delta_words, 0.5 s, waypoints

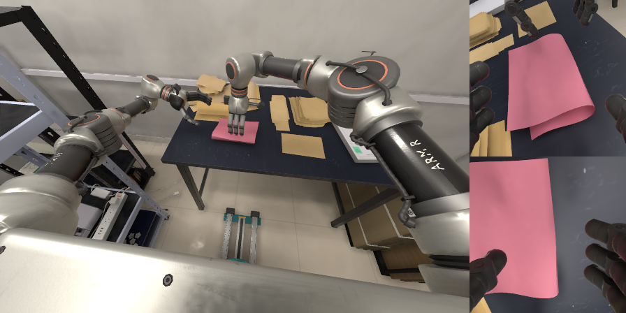R 16 452 523, 0 100 -1, -21 -1 -98, 70, tips 0 -46 145, 23 40 147, 0 41 147, -23 41 147. L -144 431 595, 90 39 -21, -36 38 -85, 102, tips 0 62 145, 23 -58 147, 0 -58 147, -23 -57 147. Camera 1321, 0 79 62, 100 0 0

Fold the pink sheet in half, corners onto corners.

R right 33 down 8 away 16 tipaway 0 close 20t500507500i500491500m500489500r500490500 L left 1 up 6 near 2 tipaway 17 cw 13 tipleft 3 close 29t500486500i500516500m500516500r500516500
